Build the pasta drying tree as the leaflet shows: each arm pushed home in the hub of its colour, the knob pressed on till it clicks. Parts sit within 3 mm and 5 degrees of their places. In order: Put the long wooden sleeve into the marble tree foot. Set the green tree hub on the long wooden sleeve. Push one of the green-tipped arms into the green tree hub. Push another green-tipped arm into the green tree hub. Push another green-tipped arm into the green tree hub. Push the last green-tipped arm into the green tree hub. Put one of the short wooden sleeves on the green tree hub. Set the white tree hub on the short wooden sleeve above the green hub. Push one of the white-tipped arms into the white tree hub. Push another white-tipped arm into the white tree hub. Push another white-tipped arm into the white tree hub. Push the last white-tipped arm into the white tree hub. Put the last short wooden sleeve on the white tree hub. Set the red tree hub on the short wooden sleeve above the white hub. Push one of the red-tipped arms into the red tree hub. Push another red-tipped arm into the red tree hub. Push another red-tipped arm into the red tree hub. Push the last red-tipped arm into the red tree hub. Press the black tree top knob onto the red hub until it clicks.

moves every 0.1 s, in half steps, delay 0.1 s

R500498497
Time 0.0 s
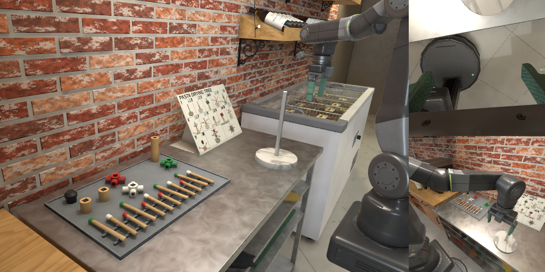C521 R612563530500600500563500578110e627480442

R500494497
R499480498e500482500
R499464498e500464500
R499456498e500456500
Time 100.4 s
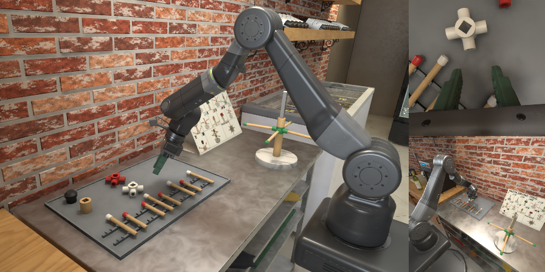C521 R460625481455589490485503599036e533505445

R460518482504492502500
R479512491503496500500
R492504496
hold
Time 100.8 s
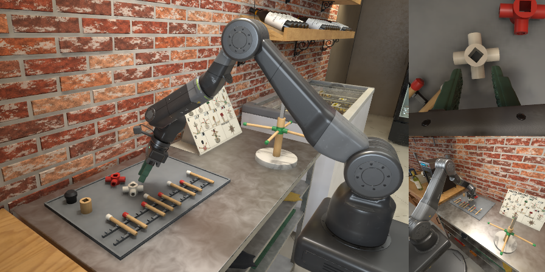C521 R452629477456589491480500598036e529508444

hold
hold
R503500500
R504500502
R507500503
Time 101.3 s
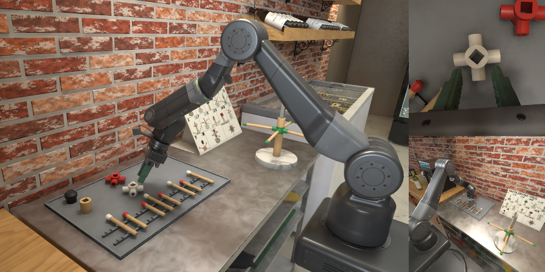C521 R452629477456589491480500598036e528509443

hold
hold
hold
R500512500500498500500
R500524500
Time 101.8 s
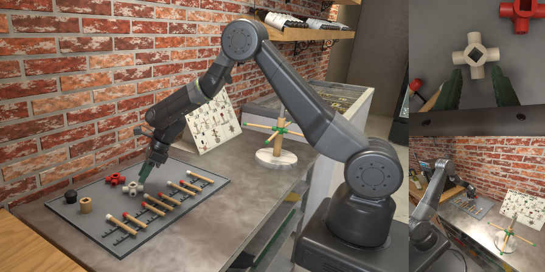C521 R452630478456589491480500598036e529509444

R500536500
R499538498
R502536499
R502526499
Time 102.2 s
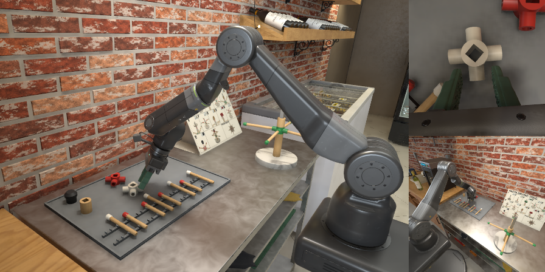C521 R452637478456589490479500598036e526513445

R503514500
hold
hold
R502498499500498500464
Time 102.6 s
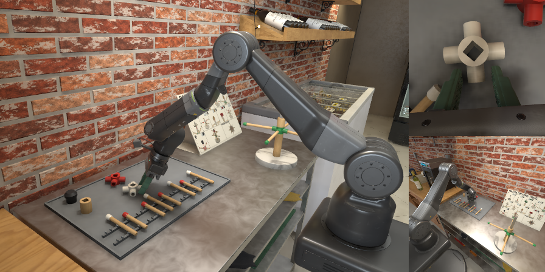C521 R452641478456589490479500598036e524516446

R502498499
hold
hold
hold
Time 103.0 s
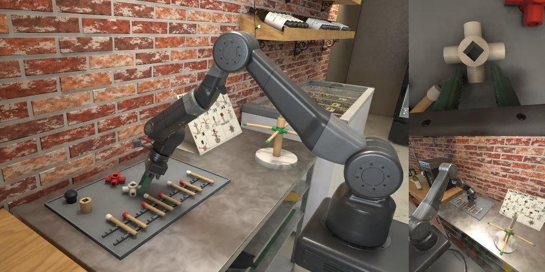C521 R452641478456589490478500598028e524516446

hold
R502496499
R502484499
R502470499
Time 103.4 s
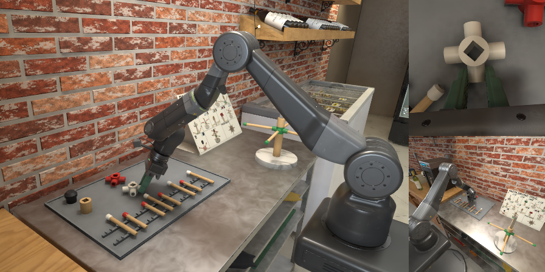C521 R452640478456589490478500598020e525515446

R503460500
R503458500
R500466500
R502478499
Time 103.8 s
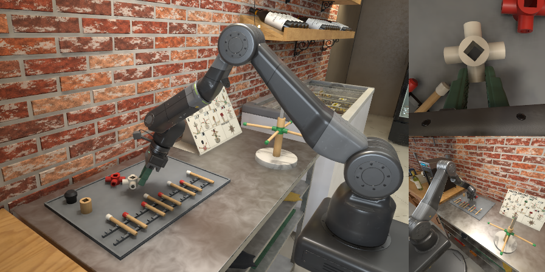C521 R452632478456589490478500598020e527510444

R502488499
hold
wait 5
R502496499
hold
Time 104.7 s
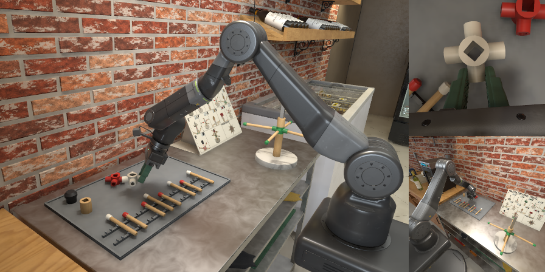C521 R452631478456589490478500598020e528510444

hold
hold
R515486507500504500500
R531470515497510500500
R554454527495516496500
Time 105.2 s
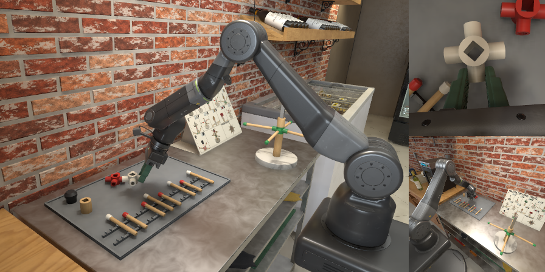C521 R453629479456589491480500598020e531507444

R573442539493520493500
R590436549494522492500
R598436553494526492500
R602438555495528494500
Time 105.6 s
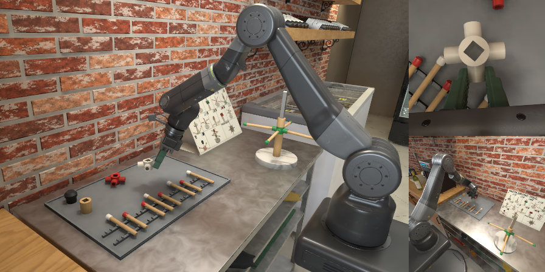C521 R467618486458591493493505600020e540498446

R602438555496528495500
R602438555496528495500
R602440555498530497500
R603440556499530498500
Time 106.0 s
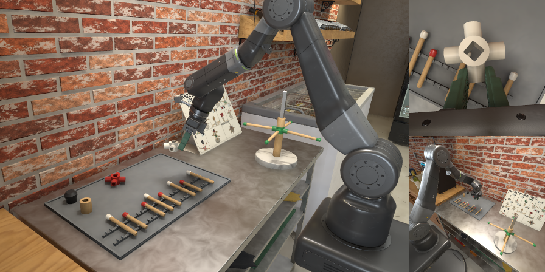C521 R491603499461592499517508598020e559485446

R603440556499530498500
R603440556502532499500
R603438556503532500500
R603438556503532500500
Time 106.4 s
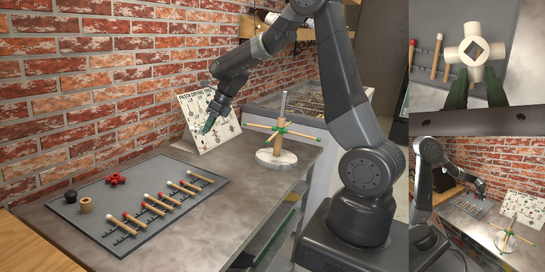C521 R510593510462592507536508593020e571480444

R604440558504534499500
R603440556506534501500
R603438556508534501500
R603438556508534501500
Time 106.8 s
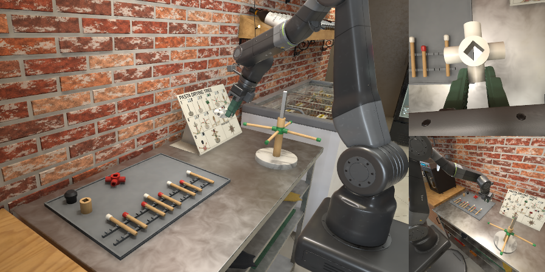C521 R532580523464591518558507582020e583475440

R604440555510536503500
R606440557510536503500
R606440557510536503500
R606442557510536503500
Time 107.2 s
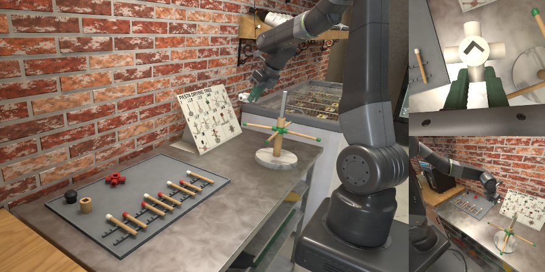C521 R557565537469589534579503562020e594471435

R607446556510536500500
R605454552507534500500
R598462550504532499500
R582480542498528497500
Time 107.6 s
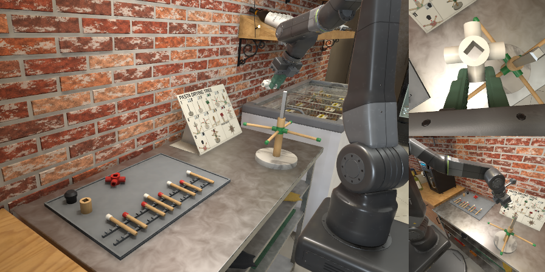C521 R577556547477586545590502543020e598471435

R564496530494524495500
R543504518494516495500
R525506507495510496500
R510504500
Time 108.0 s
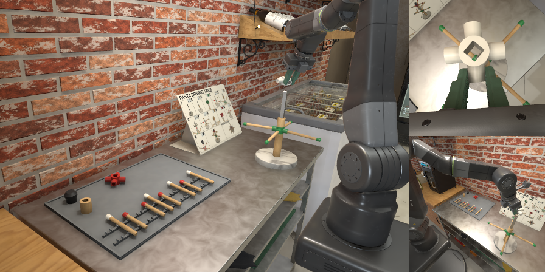C521 R591554554487588545596501526020e599472440

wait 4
R498498497
hold
hold
R499498496
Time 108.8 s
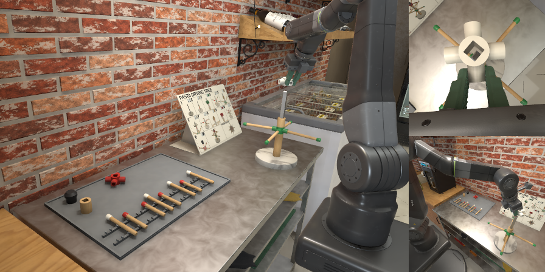C521 R593555555489589544597500524020e599473441

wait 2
R500510497
R500524497
R500530497
R500526497
